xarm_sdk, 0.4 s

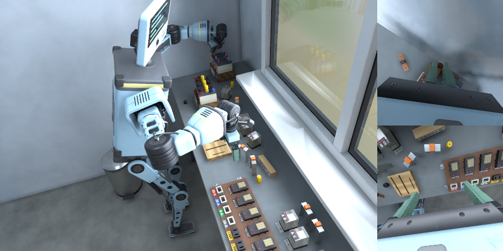R 333 -436 204, 0 1 -100, 0 -100 -1, 110. L 538 536 159, -21 52 -83, 93 36 0, 13. Base. Camera 96 -1275 1113, 7 76 -65, 96 -22 -15
right.set_servo_cartesian([332.6, -435.8, 204.4, -179.4, 0.0, 0.0])
right.set_gripper_position(850)
left.set_servo_cartesian([538.4, 536.4, 159.3, -179.7, -34.3, 111.0])
left.set_gripper_position(103)
base.move(0.0, 0.0, 0.0)

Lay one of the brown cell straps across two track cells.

left.set_servo_cartesian([537.7, 535.2, 166.2, -179.2, -34.3, 110.7])
left.set_gripper_position(219)
base.move(0.0, -0.2, 0.0)
